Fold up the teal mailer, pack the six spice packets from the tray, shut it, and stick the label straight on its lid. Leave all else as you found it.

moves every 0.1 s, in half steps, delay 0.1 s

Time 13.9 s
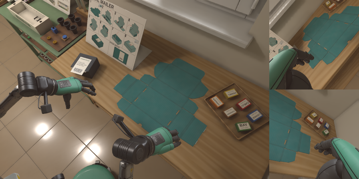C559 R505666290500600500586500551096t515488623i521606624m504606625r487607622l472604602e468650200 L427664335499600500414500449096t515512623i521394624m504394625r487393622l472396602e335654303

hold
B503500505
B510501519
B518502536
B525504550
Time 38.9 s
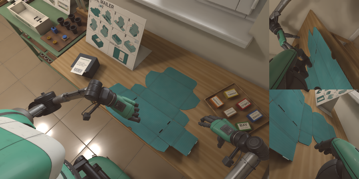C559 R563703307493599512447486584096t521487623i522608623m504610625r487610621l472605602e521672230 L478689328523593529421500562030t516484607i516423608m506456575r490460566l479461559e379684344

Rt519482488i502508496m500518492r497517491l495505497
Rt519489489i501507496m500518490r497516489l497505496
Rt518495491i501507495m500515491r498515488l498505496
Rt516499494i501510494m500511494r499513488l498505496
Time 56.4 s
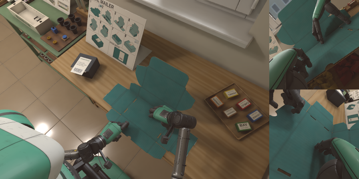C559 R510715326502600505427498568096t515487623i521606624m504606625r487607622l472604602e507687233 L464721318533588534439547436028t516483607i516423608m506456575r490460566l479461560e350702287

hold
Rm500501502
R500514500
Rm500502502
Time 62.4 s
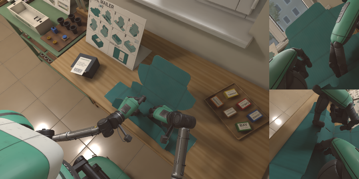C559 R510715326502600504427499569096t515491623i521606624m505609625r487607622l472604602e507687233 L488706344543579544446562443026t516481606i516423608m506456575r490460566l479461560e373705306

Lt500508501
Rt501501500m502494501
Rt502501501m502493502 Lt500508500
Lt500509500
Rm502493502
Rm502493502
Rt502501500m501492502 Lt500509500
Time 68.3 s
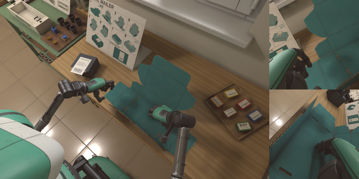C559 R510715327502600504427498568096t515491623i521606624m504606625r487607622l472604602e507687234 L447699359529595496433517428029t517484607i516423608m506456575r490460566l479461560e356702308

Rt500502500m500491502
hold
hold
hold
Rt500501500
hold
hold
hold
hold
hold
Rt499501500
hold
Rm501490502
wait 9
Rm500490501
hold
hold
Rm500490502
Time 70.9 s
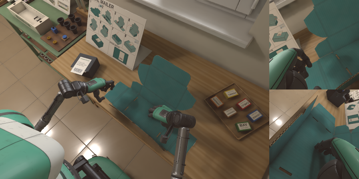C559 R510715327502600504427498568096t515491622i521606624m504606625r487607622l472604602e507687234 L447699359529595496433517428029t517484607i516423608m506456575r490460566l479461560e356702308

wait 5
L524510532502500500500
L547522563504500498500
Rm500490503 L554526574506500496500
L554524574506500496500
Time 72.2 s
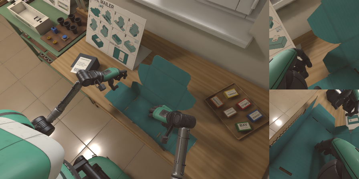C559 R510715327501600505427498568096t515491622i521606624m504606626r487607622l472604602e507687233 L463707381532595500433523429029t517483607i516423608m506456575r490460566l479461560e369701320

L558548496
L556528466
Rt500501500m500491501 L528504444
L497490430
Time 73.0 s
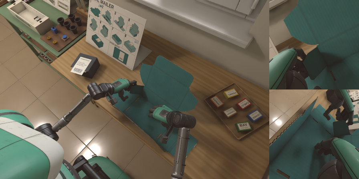C559 R510715327502600505427498568096t515491623i521606624m504601625r487607622l472604602e507687233 L474713364534594501434525429029t517483607i516422608m506456574r490460566l479461560e374705310

Rm500500502 L554510448e519498513
Rm500500502 L542512475i500501500e516494523
Rm500501502 L491498517e482490531
Rt501500500m500502501 L438480555e449486536
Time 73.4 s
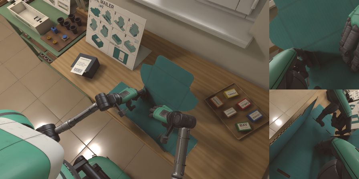C559 R510715326502600505427498568096t515492623i521606624m504602626r487607622l472604602e508687233 L484715353534594501434524429029t517483607i516423608m506456575r490460566l479461560e377704312

Rm500502501 L422466582e443480542
Rm500503501 L428464584e451476544
Rt500499500m500504500 L429474539496500504500
Rt500497500m500505500 L423488488493500509500
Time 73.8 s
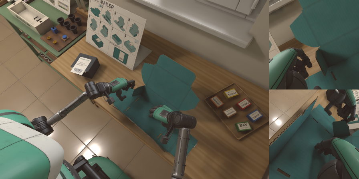C559 R510715326502600505427498568096t516492623i521606624m504602626r487607622l472604602e508687233 L470708367534594501434524429029t517483607i516423608m506456575r490460566l479461560e366700320

Rt499497500 L421496464491500509500
Rm499506500 L421498460491500509500
Rt500500499m499506500 L419498460489500511500
Rm499507500 L421498460489500511500
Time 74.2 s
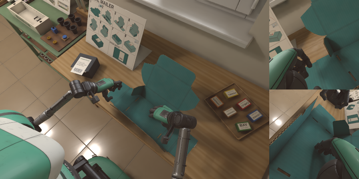C559 R511715326502600505427498568096t515490623i521606624m504603626r487607622l472604602e508687233 L453706362529596496433517428029t517483607i516423608m506456575r490460566l479461560e351698317

Rt500501500 L429508459491500509500
Rm499507500 L441516460492500507500
Rt500499501m499508500 L466512474494500504500
L489506491
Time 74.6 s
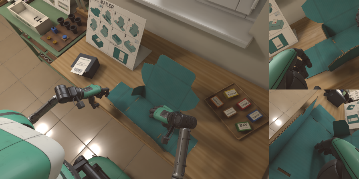C559 R511715326501600505427498568096t515490623i521606624m504604625r487607622l472604602e508687233 L437707352523597490432509427029t517483607i516423608m506456575r490460566l479461560e338694309

Rm500508500
hold
Rt500500499m500508499
hold
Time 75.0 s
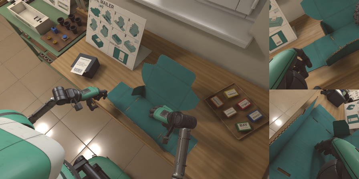C559 R511715326502600505427498568096t516490624i521606624m504606626r487607622l472604602e508687233 L436707351522597489432507427029t517483607i516423608m506456575r490460566l479461560e337694307

L500502504
Rt500501500
Rt500502501m499503500
Rt500503501m499502500 L500500502
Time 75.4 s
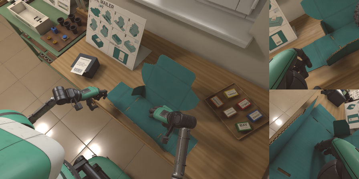C559 R511715326502600504427498568096t515489623i521606624m504610625r487607622l472604602e508687233 L436707351522597489432507427029t517483607i516423608m506456575r490460566l479461560e337694307

Rm499501500
hold
Rm500500501
Rm500499501
L501512490
Rm500498501 L504534468
Rm500497501 L517540455
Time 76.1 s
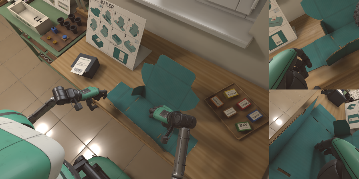C559 R511715326502600504427499568096t516490623i521606624m504610624r487607622l472604602e508687233 L436708350522597488432507427029t517483607i516423608m506456575r490460566l479461560e336694307

Rm500497502 L543522459
Rm500496502 L567506481
L577500510
Rt500502500m501498501 L585500514
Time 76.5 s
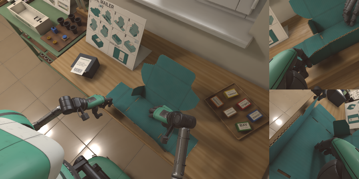C559 R510715326502600504427498568096t515491623i521606624m503606625r487607622l472604602e508687233 L444713343522597489432507427028t517483607i516423607m506456575r490460566l479461560e342697304

Rt500502500m501501501 L590500497
L584504474
Rt500501500m500502501 L571506459
Rm500502501 L548510450
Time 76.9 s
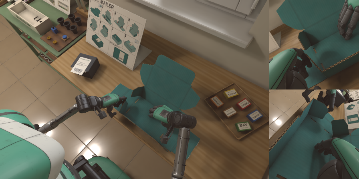C559 R511715326502600505427498568096t515492623i521606624m504605626r487607622l472604602e508687233 L462714342522597488432507427029t517483607i516423608m506456575r490460566l479461560e360703310

L520514452
Rm500502501 L498508480
L488492527
Rm500503500 L474482560
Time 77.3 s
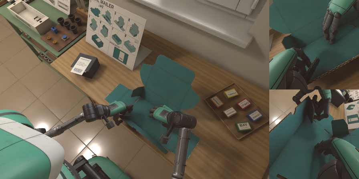C559 R511715326502600505427498568096t515492623i521606624m504605626r487607622l472604602e508687233 L467715334523597489432507427029t517483607i516423608m506456574r490460566l479461560e364705306

L451484564
Rm500503500 L434480555t499500500
Rt501500500 L429470545
Rm500504500 L445456536502506500500
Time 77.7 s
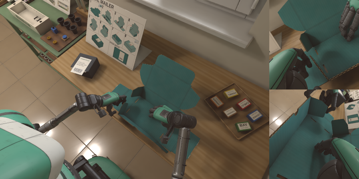C559 R511715326502600504427498568096t515492623i521606624m504605625r487607622l472604602e508687233 L458711346523597488432507427029t516483607i516423608m506456575r490460566l479461560e357702311

L474444526504516500500
L494452527508534497500
L501478540512558495500
Rm500504500 L500500550513574491500e482468552
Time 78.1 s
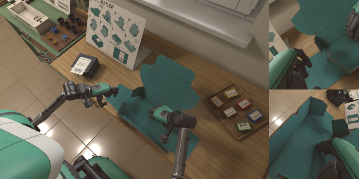C559 R511715326502600504427498568096t515492623i521606624m504606625r487607622l472604602e508687233 L450701352522597489423510437029t516484607i516423608m506456575r490460566l479461560e352697318

L500510556515580489500e494470551
L500514558517582487500e512470555
Rm500505500 L500514556517584487500e532472558
L500514556517584487500e553474560
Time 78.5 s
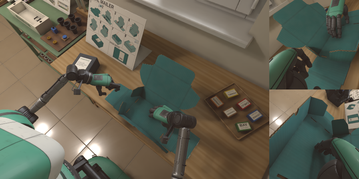C559 R511715326502600504427498568096t515492623i521606624m504605625r487607622l472604602e508687233 L450702363521597487402520491029t516484607i516423608m506456575r490460566l479461560e351690330

L502516556519584489500e569472563
L503512544515568491500
Rt502500500 L502504524508534493500
Rm499505500 L500502506502510498500
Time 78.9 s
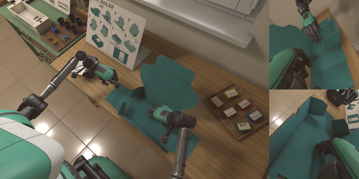C559 R511715326502600504427499568096t515492623i521606624m504606625r487607622l472604602e508687233 L450705375521597486417525549029t516484607i516423608m506456575r490460566l479461560e363685343

Rm499505501 L500502500
hold
hold
hold
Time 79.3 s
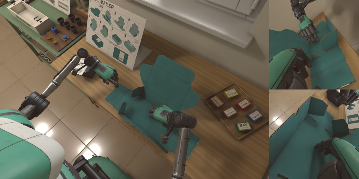C559 R511715326502600505427498568096t516492623i521606624m504607625r487607622l472604602e508687233 L450705375522597486419526553029t516484607i516423608m506456575r490460566l479461560e365684343

hold
hold
Rt500500501
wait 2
Rm500504499
hold
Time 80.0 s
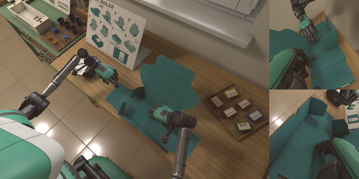C559 R511715326502600505427498568096t516492624i521606624m504607626r487607622l472604602e508687233 L450705375522597486419526553029t516484607i516423608m506456575r490460566l479461560e365684343

Rt500500499
hold
hold
hold
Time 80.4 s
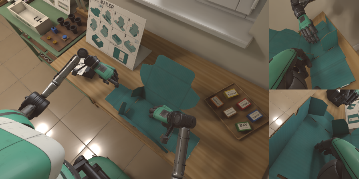C559 R511715326502600504427499568096t516492623i521606624m504607625r487607622l472604602e508687233 L450705375522597486419526553029t516484607i516423608m506456575r490460566l479461560e365684343

hold
L500506500
Rt499500500 L502534494500508500500
L503562488500516500500
Rm500503500 L503558492500512500500
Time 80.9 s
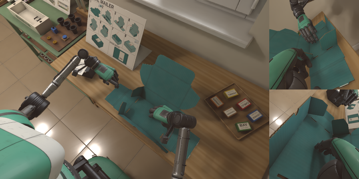C559 R511715326502600504427499568096t516492623i521606624m504607625r487607622l472604602e508687233 L450708374521597486420526555029t516484607i516423608m506456575r490460566l479461560e365685343

Rm500503501 L502540498
L500530502
L500528502
R500514500496498498500 L502518502
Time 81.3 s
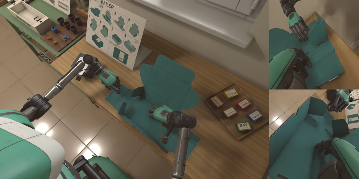C559 R511715326502600504427498568096t516492623i521606624m504607625r487607622l472604602e508687233 L450718373521597484424526559029t516484607i516423608m506456575r490460566l479461560e366687341

Rm500502500
hold
hold
Lt501501500
hold
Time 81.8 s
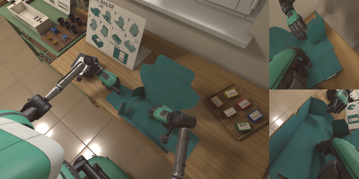C559 R511715326502600504427498568096t516492623i521606624m504607625r487607622l472604602e508687233 L450720373520597485423525559028t516483607i516423608m506456575r490460566l479461560e366687341

hold
Rm501502501 L500508500498502500500
hold
hold
Lt500501501
hold
hold
Rm501501500 Lt500502500
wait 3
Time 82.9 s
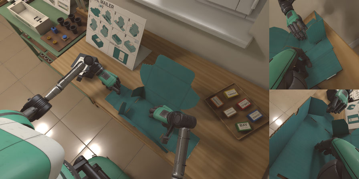C559 R511715326502600504427499568096t516491622i521606624m504607625r487607622l472604602e508687233 L450720373520597485424525560028t516483607i516423608m506456575r490460566l479461560e367687341

Rt498501500m501501501 Lt501502501
hold
hold
hold
L500508502
Rm501500501 Lt501502500
hold
hold
Lt500502500
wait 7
Rm501499500 Lt500503500
hold
hold
Rm501499501
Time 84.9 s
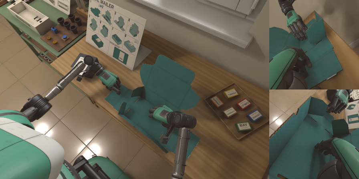C559 R511715326502600504427499568096t516491622i521606624m504607625r487607622l472604602e508687233 L450720373520597485424525560028t516483607i516423608m506456575r490460566l479461560e367687341

hold
Rm501499502 L502508500
L510508497
L516508495
L517510493
L517510489
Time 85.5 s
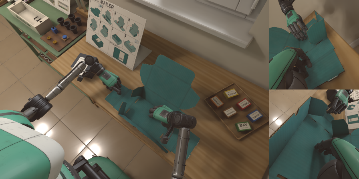C559 R510715326502600505427498568096t515492622i521606624m504606625r487607622l472604602e508687233 L451719373520597485424525560030t516485607i516423608m506456575r490460566l479461560e367687341

L517508487t500500499
L517508487
Rt500500501 Lt500497499
Rt501497501 L509508491t500497498
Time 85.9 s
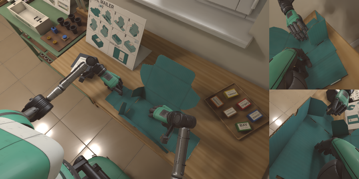C559 R510715327502600505426498568096t514492622i521606624m504604626r487607622l472604602e508687233 L453719371520597485423525559032t516487608i516423608m506456575r490460566l479461560e368687341

R500516498m501502500 L508502493t500496498
Rm501503500 L508496493t500496498
Rt501499499m500504500 L508488493t500496498
Rt502499499m500506500 L508482493t499496498
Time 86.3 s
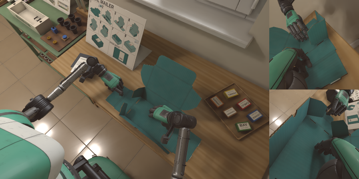C559 R511715327502600505426498568096t514489623i521606624m505602625r487607622l472604602e508687233 L454719371520597485424525560031t517486607i516423608m506456575r490460566l479461560e369687341

Rm500507500 L511474491498502498500t499496498
Rt502501500 L515468489496502496500
Rt501503501m500507500 L521460484493500492500
Rt501504501 L519458485491500491500
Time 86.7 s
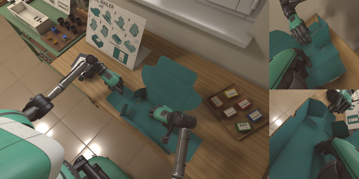C559 R511715326502600505426498568096t516488622i521606624m505604625r487607622l472604602e508687233 L455714370521596484424526560029t517484607i516423608m506456575r490460566l479461560e369687342

Rt500504501 L506462496493502490500
Rt500504501m500506500 L489482511t499498499
Rt500504501m500505501 L470534530498500498500t499500500
L465574535t500502501
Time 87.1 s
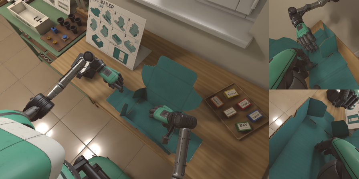C559 R511715326502600505426498568096t516490623i521606624m504607625r487607622l472604602e508687233 L456706369526594480426533559026t516481606i516423608m506456575r490460566l479461560e369686342

L479566520t501503501
Rm499502500 L502538502
Rm499502500 L515516489
L519506485
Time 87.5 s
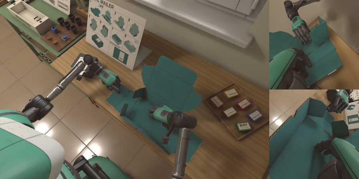C559 R511715326502600505426498568096t516491623i521606624m504608626r487607622l472604602e508687233 L452719373526594479426534558028t516483607i516423608m506456575r490460566l479461560e368688341

Rm499501500 L521504484
Rt501504501 L521494484498500498500
Rt501502500m500500501 L521470484493500492500
L523446482491500489500
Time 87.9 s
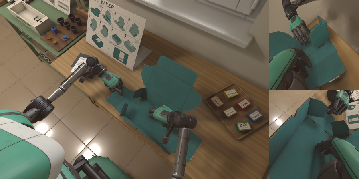C559 R511715326502600505426498568096t515491623i521606624m504608625r487607622l472604602e508687233 L455718370526594480426533558030t516485607i516423608m506456575r490460566l479461560e369688340

L526438478489500487500t499497499
Rt500503501 L532442472489502487500
Rt500502501 L536448469487502485500t499497499
Rm500503500 L538452469485500483500t500498499
